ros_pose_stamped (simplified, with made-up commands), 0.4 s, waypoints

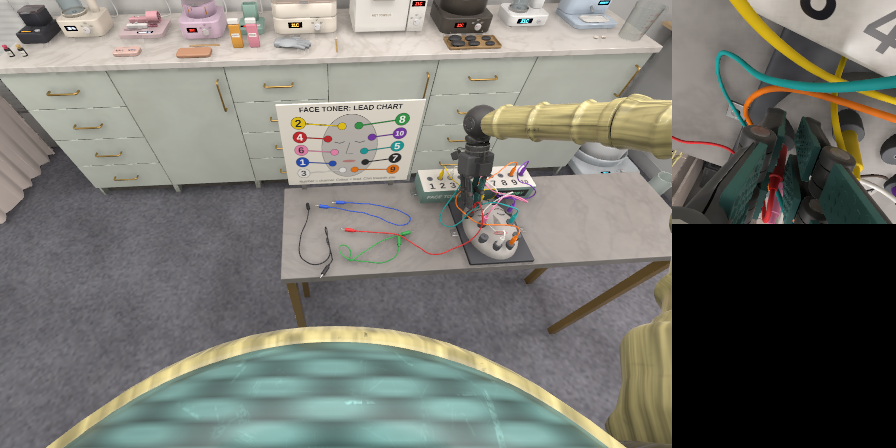R 756 -408 83, -42 -8 -90, 21 -98 -1, 11. Base. Camera 123 -1 810, 60 0 -80, 0 -100 0
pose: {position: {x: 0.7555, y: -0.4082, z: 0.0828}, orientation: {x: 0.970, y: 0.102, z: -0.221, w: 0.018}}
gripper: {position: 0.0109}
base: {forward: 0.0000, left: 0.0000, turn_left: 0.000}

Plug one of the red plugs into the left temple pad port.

pose: {position: {x: 0.7567, y: -0.4086, z: 0.0714}, orientation: {x: 0.972, y: 0.101, z: -0.211, w: 0.020}}
gripper: {position: 0.0019}
base: {forward: -0.0002, left: 0.0000, turn_left: 0.000}
